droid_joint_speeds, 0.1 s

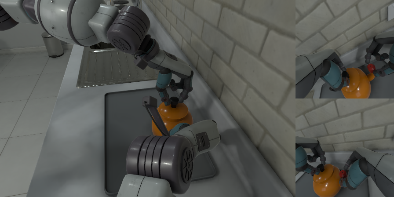R joints 123 32 -79 89 67 -48 83, 920 71 117, 6 70 -71, 100 -8 0, 19, tips 21 30 153, 23 86 154, 8 54 93. L joints -23 144 62 85 86 -57 52, 928 183 148, 3 -1 -100, -100 -1 -3, 10, tips 22 -37 153, 24 -80 155, 9 -54 90. Torso joints 291. Camera 729 -252 520, 20 76 -62, 96 -26 -1

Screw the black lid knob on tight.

[0.00, 0.00, 0.00, -0.01, 0.00, 0.00, -0.01, 0.84, 0.000, 0.000, 0.000, 0.000, 0.000, 0.000, 0.000, 0.000, 0.000, -0.04, -0.02, 0.02, -0.01, 0.04, 0.07, -0.17, 1.00, 0.003, -0.030, 0.003, 0.006, 0.025, 0.005, 0.000, 0.006, -0.011, 0.000]
